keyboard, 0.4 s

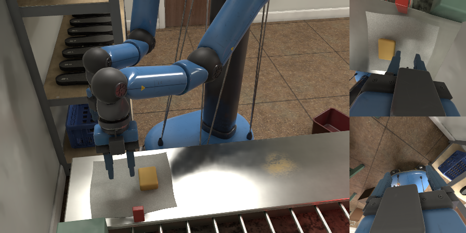R -215 703 806, 0 100 0, -80 0 61, 94. L -129 619 532, 3 98 -19, -99 0 -16, 38. Camera 1428, 0 64 76, 100 0 0

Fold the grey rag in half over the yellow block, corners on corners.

L> a40 f13 s7 i10 j1 x8
